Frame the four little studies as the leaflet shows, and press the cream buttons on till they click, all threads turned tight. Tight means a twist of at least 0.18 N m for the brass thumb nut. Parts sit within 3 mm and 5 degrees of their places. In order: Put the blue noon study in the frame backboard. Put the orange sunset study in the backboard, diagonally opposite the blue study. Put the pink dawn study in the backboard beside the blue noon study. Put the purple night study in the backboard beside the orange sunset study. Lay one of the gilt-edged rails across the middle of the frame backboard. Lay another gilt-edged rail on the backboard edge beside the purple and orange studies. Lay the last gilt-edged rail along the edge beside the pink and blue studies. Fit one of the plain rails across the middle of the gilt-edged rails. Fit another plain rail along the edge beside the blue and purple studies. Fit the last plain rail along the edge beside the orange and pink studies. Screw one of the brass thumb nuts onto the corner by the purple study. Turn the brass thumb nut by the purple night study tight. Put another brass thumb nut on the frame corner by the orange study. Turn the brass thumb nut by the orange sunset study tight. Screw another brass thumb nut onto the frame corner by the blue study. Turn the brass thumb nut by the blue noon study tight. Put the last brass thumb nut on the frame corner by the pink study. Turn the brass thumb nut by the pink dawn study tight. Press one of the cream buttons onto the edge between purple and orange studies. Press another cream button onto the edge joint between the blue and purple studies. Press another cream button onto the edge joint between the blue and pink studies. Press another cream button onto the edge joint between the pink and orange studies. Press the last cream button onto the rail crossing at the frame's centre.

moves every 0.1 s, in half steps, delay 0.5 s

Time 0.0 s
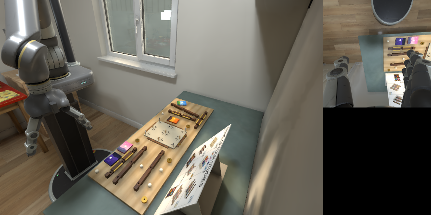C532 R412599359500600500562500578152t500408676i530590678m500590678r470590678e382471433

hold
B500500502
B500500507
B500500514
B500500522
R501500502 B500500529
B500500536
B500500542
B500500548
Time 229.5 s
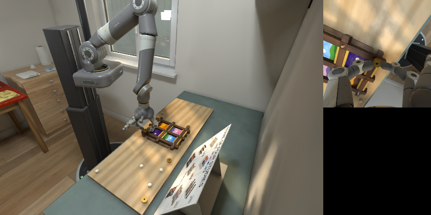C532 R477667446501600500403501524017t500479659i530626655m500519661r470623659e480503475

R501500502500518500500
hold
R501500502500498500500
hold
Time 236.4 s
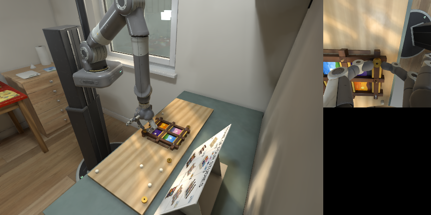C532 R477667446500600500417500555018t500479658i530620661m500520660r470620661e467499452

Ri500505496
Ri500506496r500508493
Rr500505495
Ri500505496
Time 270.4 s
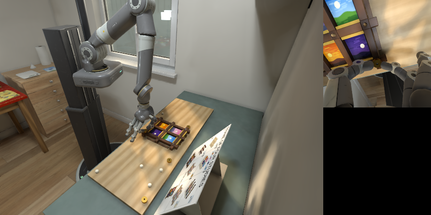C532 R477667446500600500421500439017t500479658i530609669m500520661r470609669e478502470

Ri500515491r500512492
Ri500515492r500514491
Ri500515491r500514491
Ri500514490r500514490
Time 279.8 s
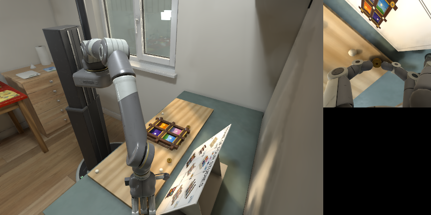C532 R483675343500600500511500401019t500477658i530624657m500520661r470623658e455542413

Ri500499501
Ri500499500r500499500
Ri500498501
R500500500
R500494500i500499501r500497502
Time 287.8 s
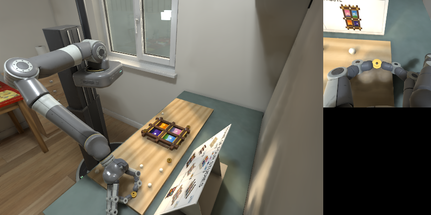C532 R471676349557573463446499416019t500477658i530625657m500520661r470621660e363561405

Rt500505498i500495504m500493497r500497502
Rt500506498i500493505m500492497r500496503
Rr500496503
Rt500506497i500504497m500491496r500506495
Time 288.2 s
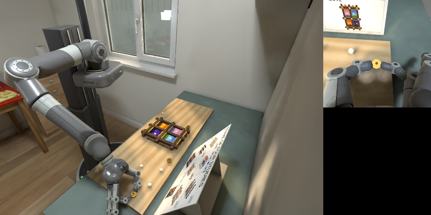C532 R471676349557573463446499416019t500477657i530618662m500519659r470617663e363561405

hold
Ri500507495r500507494
Ri500507495r500506494
Ri500506495r500503497
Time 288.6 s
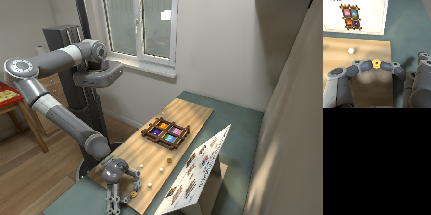C532 R471676349557573462446499416018t500477658i530611668m500518660r470617664e363561405

Ri500505496r500501499
Ri500504497r500498502
hold
hold
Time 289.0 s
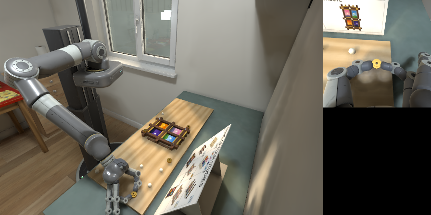C532 R471676349557573463446499416018t500477658i530615665m500519660r470622659e363561405

hold
R501500502
R501498502
R500492500
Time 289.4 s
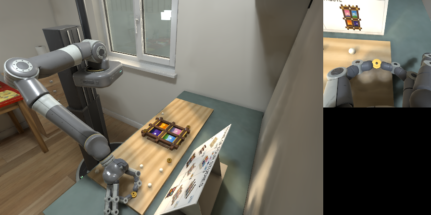C532 R471676349557573463446499416018t500477658i530622660m500519660r470625657e363561405

R500484500
R500478500
R500478500
R500480500
R500482500
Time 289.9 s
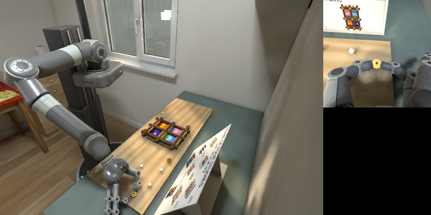C532 R471676349557573463446499416018t500477658i530621660m500519660r470623658e363561405

R501488502
R501494502
hold
hold
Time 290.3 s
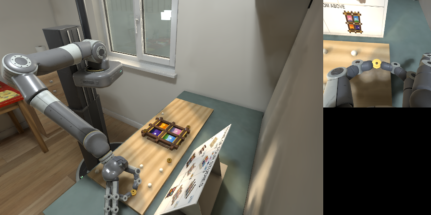C532 R471671349557573463446499416018t500477658i530621660m500519660r470623658e363557405

hold
hold
Re510486496
Re520476493
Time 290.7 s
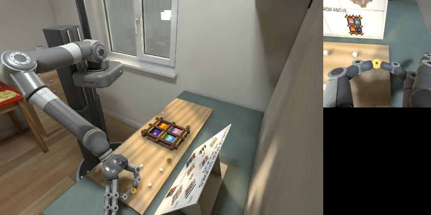C532 R471669349557573463446499416018t500477658i530621660m500519660r470623658e363554405

Re525478492
R500500500e523478493
Re517480495
Re517482495
Re522482494
Re520480496
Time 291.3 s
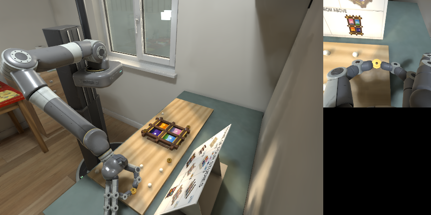C532 R471669349558573463446499416018t500477658i530621660m500519660r470623658e365551404

Re520482496
Re519480497
Re523482496
Re523484496
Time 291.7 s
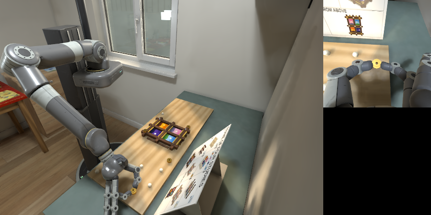C532 R471669349558573463446499416018t500477658i530621660m500519660r470623658e369547403

Re521482497
Re524482497
R500498500e527480497
R500494500e520484498
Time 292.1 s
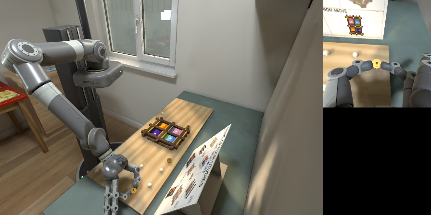C532 R471669349558573463446499416018t500477658i530621660m500519660r470623658e374543402

R500486500
R497474500501502502500
R497462503503504503500
R495468510505510509500
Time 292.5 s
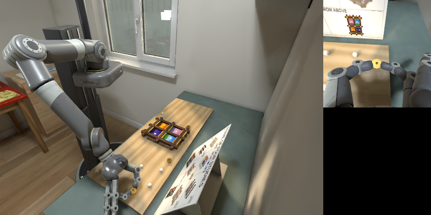C532 R471669349558573463446499416018t500477658i530621660m500519660r470623659e379540401

R490480516510516515500
R486490520516522521500
R480496523521528524500
R479496524525530526500
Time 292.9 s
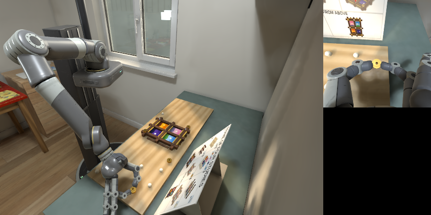C532 R471666349557573463446499416018t500477658i530621660m500519660r470623659e381535402

R479496524527532524500
R479496524527534524500
R479498524530534525500
R477496523533532522500
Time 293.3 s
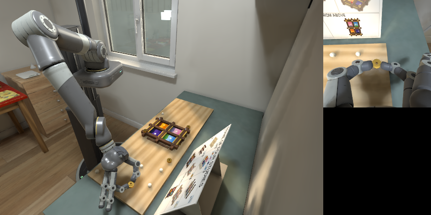C532 R468662352545581463437500422018t500477658i530621660m500519660r470623659e396520405

R477498523533532519500
R474498522534534518500
R476500524534534515500e538524501
R474500525536532514500
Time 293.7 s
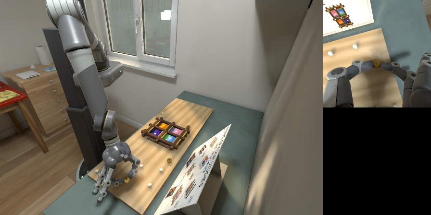C532 R463661358523593472420501440018t500477658i530621660m500519660r470623659e423508413

R470502524538532509500
R473502524538532507500
R471502525538532504500
R470502524538532501500
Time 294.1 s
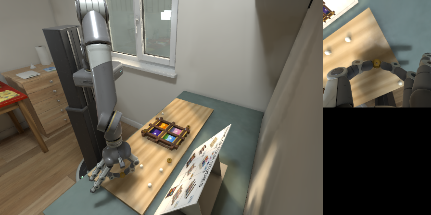C532 R457661364505600492407502462018t500477658i530621660m500519660r470623659e440508419

R469502522538532498500
R470504524537532497500
R469506525537532494500
R467512526537532491500
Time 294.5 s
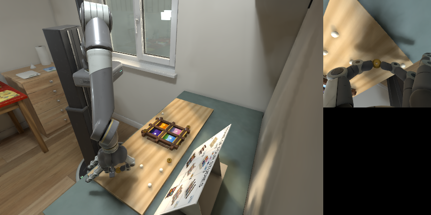C532 R451661369499598519401501487018t500477658i530621660m500519660r470623659e442515416

R469516525536532490500
R469522525533532487500
R470526526532532485500
R473524524529528485500
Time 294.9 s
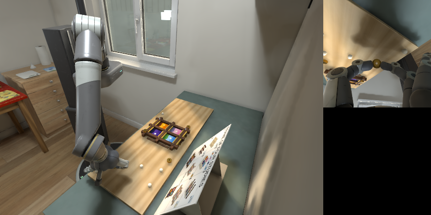C532 R445661375507589545401502512018t500477658i530621660m500519660r470623659e435524408

R479520519522522486500
R486514512513514491500
R492506507507508496500
R497504503503504497500
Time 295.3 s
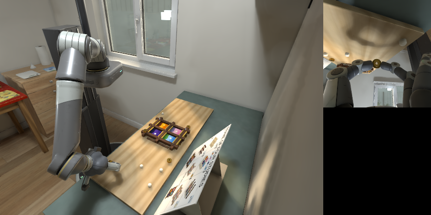C532 R439664381526573563407502537018t500477658i530621660m500519660r470623659e423537401

R500504503
R498508501
R500512500
R500516500
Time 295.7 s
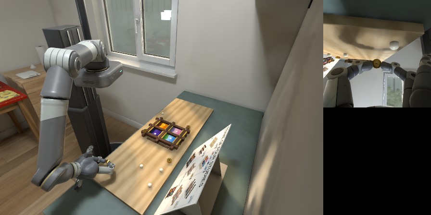C532 R435668385544559568415503552018t500477658i530621660m500519660r470623659e411548397

R500516500
R500516500
R500516500
R500514500
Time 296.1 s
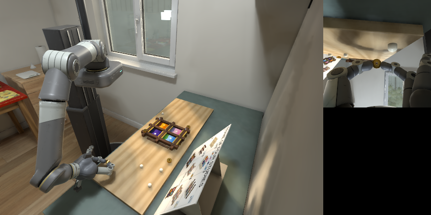C532 R434669386546557568416503554018t500477658i530621660m500519660r470623659e410550396

R500508500
hold
hold
R498502501
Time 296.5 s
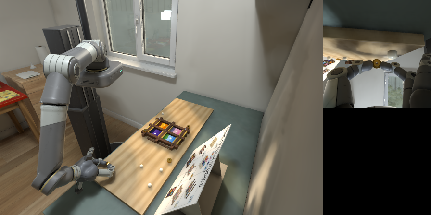C532 R434673386546557568416503554018t500477658i530621660m500519660r470623659e410553396

R498504501
R500506500
hold
hold
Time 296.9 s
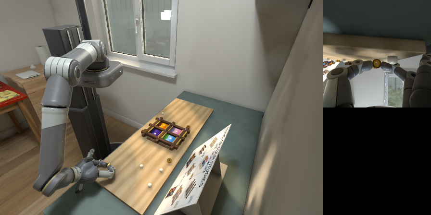C532 R434675386546557568416503554018t500477658i530621660m500519660r470623659e410555396

hold
hold
R498504501t500503498m500495498
Rt500499500i500501500m500499500
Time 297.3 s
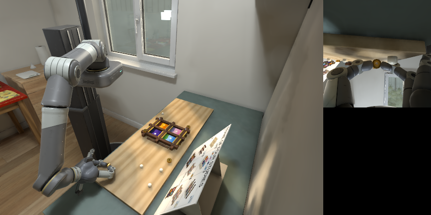C532 R434675385546557568416503554018t500477658i530621660m500519660r470623659e410556396

Rt500498500i500501500m500502500
Rt500497500m500504500
Rt500496500m500505500
Rt500494500m500507500
Rt500496500i500502498r500501499
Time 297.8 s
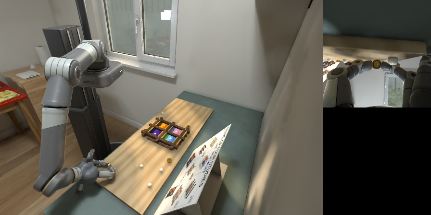C532 R434675385546557568416503554018t500477658i530621660m500519660r470623659e410556396

hold
Ri500503497
Ri500504496r500501499
hold
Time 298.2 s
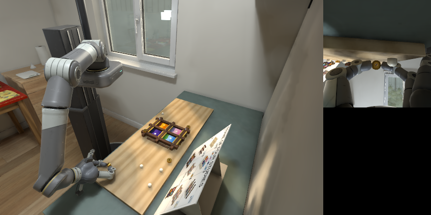C532 R434676386546557568416503554024t500474658i530622660m500521660r470623659e410556396

Ri500505496
hold
Ri500503497
hold
R501498502
R503496503
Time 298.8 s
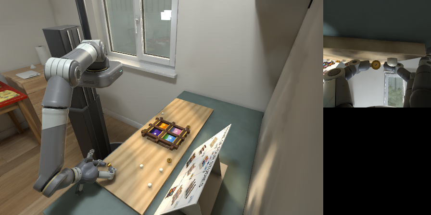C532 R434676386546557568416503554033t500470658i530621660m500527660r470624657e410556396

R507494505e497492500
R511494512
R513494518
R516496521
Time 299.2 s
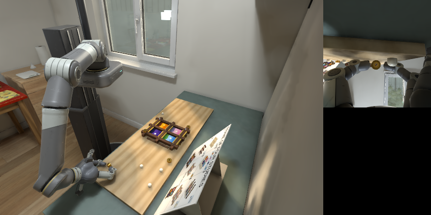C532 R434676386546557568416503554033t500470658i530624657m500527660r470624657e410556396

R516500521
R514500519
R512500514
R509498508
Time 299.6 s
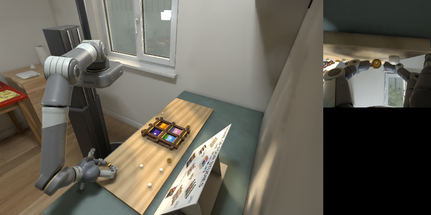C532 R435675387546557568416503554033t500470658i530625657m500527660r470624657e410554396

hold
R501500502
hold
hold
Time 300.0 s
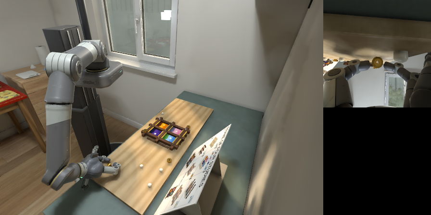C532 R439674391546557568416503554033t500470658i530625657m500527660r470624657e412551397

hold
Rt500505500m500495500
hold
Rt500505500m500495500
Rt500503500m500495500
Rt500503500m500495500
Rt500503500m500495500
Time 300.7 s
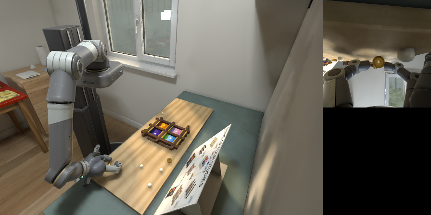C532 R440674392546557568416503554033t500470658i530625657m500527660r470624657e413550397

Rt500504500m500495500
Rt500504500m500495500
Rt500504500
Rt500504500
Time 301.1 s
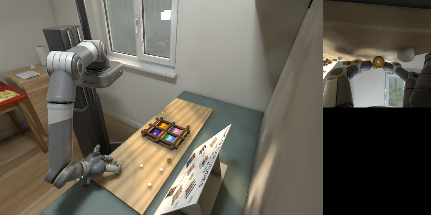C532 R440674392546557568416503554022t500475658i530625657m500521660r470624657e413550397

Rt500504500
Rt500500499
Rt500502498i500498502m500495498r500498502
Rt500503500i500501500m500499500r500501500
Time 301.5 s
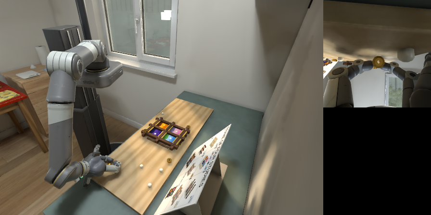C532 R440674392546557568416503554013t500479658i530625657m500515660r470624657e413550397

Rt500502499i500499501m500498499r500499501
Rt500502501i500500499m500502501r500501499
hold
Ri500504497
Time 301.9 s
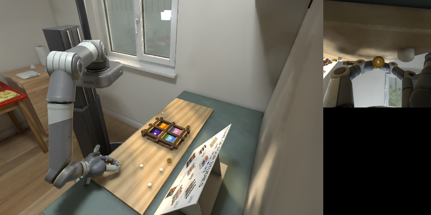C532 R440674392546557568416503554007t500482658i530625657m500513660r470624657e413550397

hold
R499500498i500504496
Ri500501499
R497500497
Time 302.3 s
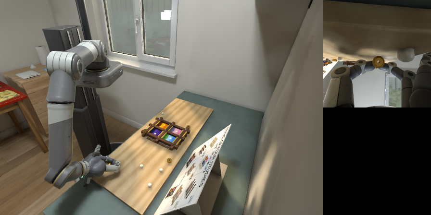C532 R440674392546557568416503554003t500485658i530621660m500511660r470623659e413550397

R496500493
R495500491
R493502492
R493502492
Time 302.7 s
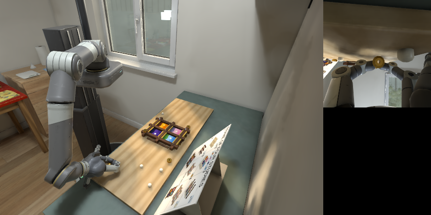C532 R440674392546557568416503554004t500485658i530625657m500512660r470623659e413550397

R495500491
R496500493
R497500497
R499500498
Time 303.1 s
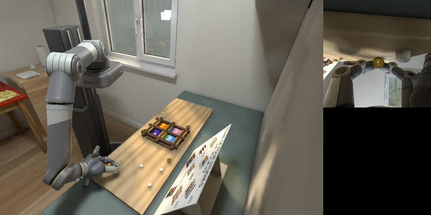C532 R439674391546557568416503554004t500485658i530625657m500512660r470623659e412551397

hold
hold
hold
R500488500t500492500m500508500
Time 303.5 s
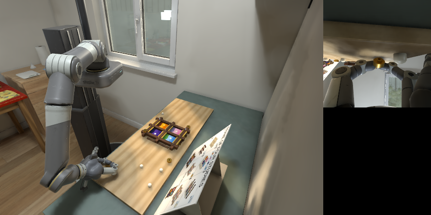C532 R438675389546557568416503554004t500485658i530625657m500512660r470623659e412553396

R500474500t500487500m500513500
R500450500
R500436500t500493500
R500448500497498503500
R499470498494498505500
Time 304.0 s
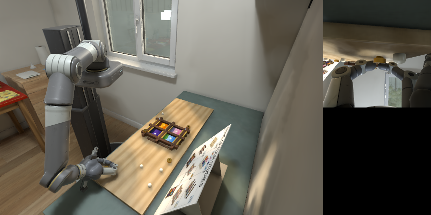C532 R438675389546557568416503554004t500485658i530625657m500512660r470623659e412553396

R497486497487498509500
R496494495479496513500e523444517
R496496495473494518500
R495496494470494521500
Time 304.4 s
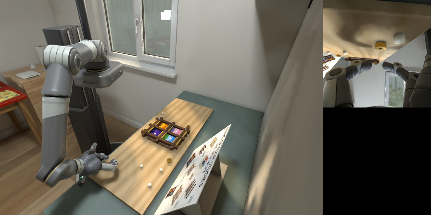C532 R438665389546557568416503554027t500474658i530625657m500524660r470623659e412544398

R495496494468494521500
R495496494468494521500
R495496494468494521500
R495496494466494519500
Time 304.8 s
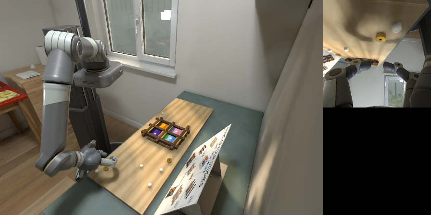C532 R437661388541567562415503552030t500472658i530625657m500525660r470623659e416533400

R495498494466494519500
R493500495466494519500
R495502497466494519500
R495506497468494518500
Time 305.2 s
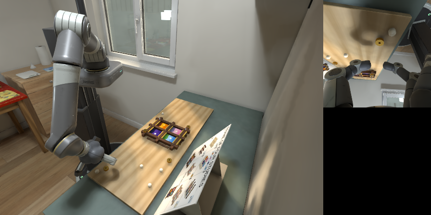C532 R436661386527585546412502548030t500472658i530625657m500525660r470623659e425519408

R496510495474496515500
R496512495478496511500
R497510497485498508500
R498508501493498504500
